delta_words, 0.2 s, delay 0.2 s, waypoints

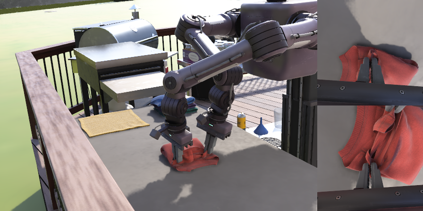R 138 544 1175, -21 97 14, -74 -25 63, 4. L 27 544 1125, 1 97 24, -57 -19 80, 4. Base. Camera 1375, -2 30 95, 100 7 0

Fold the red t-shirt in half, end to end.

R right 3 down 1 near 6 tipnear 4 tipright 2 open 26 L right 2 down 1 near 6 tipnear 4 tipright 2 open 26 B500500500
